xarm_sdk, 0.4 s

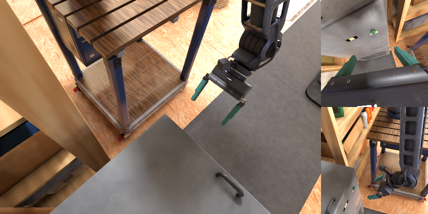R 171 590 767, 67 7 -74, -5 -99 -14, 110. Camera 497 644 1278, -38 -27 -88, -71 70 9
arm.set_servo_cartesian([170.7, 590.5, 767.2, -169.3, -41.5, -10.1])
arm.set_gripper_position(847)

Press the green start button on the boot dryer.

arm.set_servo_cartesian([169.0, 590.3, 769.0, -169.7, -41.2, -10.1])
